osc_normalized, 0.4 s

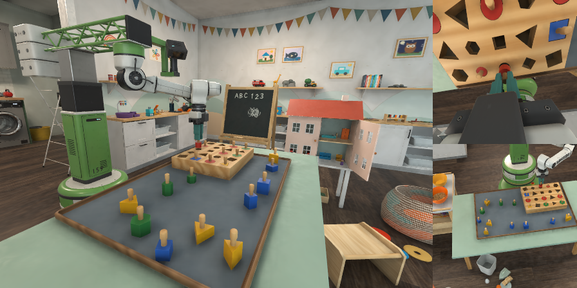R 686 54 856, 0 0 -100, 0 -100 0, 12. Base. Camera 1152 -730 1050, -41 88 -24, 90 43 3

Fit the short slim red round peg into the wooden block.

[0.003, 0.001, -0.099, 0.000, 0.000, 0.000, 0.99, 0.000, 0.000, 0.000]
